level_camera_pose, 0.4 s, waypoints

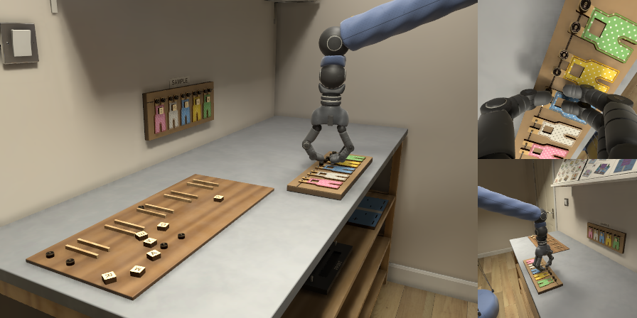R 277 383 1289, 0 100 0, 99 0 -15, 16, tips 0 -21 160, 15 18 160, -15 18 160. Base. Camera 418, 0 28 96, 100 -1 0
R569596572500600500599500485016t500500500i500500500m500500500 B500500500

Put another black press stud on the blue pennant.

R565591567500600500599500485016t500500499i500501500
